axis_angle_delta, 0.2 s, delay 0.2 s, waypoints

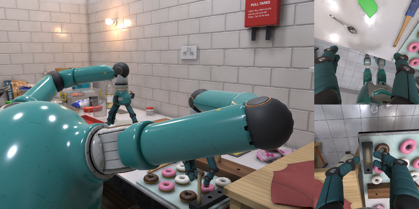R 341 -321 873, 1 1 -100, 27 96 1, 30, tips 0 -25 146, 12 23 147, -12 23 146. L 509 134 940, 0 0 -100, 0 -100 0, 126, tips 0 75 145, 12 -74 147, -12 -74 147. Base. Camera -360 -654 1246, 81 56 -19, 57 -82 -2

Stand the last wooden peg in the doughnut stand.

right position: 0.0 0.0 -1.2; rotation: 0.94 0.35 -0.06 0.3; gripper: 3.0; thumb: 0.0 0.1 -0.1; index: 0.0 0.0 0.0; middle: 0.0 0.0 0.0
base: 0.0 0.0 0.0
